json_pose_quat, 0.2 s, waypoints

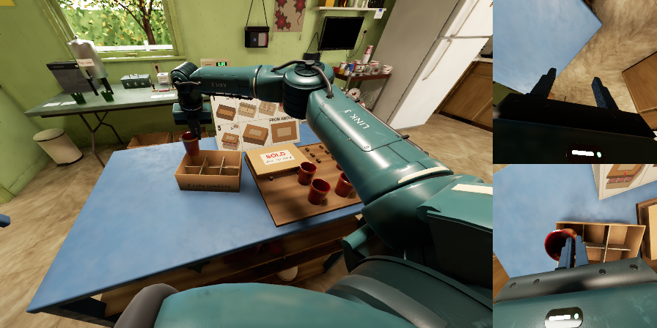R 648 -114 168, 27 0 -96, -26 -96 -7, 5. L 445 328 198, 27 0 -96, -24 97 -7, 68. Base. Head -27 40. Camera 105 -38 473, 68 -35 -65, -45 -89 0
{"right": {"position": [0.648, -0.114, 0.168], "rotation": [0.017, -0.981, 0.134, -0.136], "gripper": 0.005}, "left": {"position": [0.445, 0.328, 0.198], "rotation": [0.134, -0.127, 0.983, -0.019], "gripper": 0.068}, "base": [0.000, 0.000, 0.000], "head": [-0.470, 0.702]}

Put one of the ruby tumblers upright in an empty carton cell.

{"right": {"position": [0.648, -0.114, 0.137], "rotation": [0.013, -0.982, 0.129, -0.134], "gripper": 0.000}}
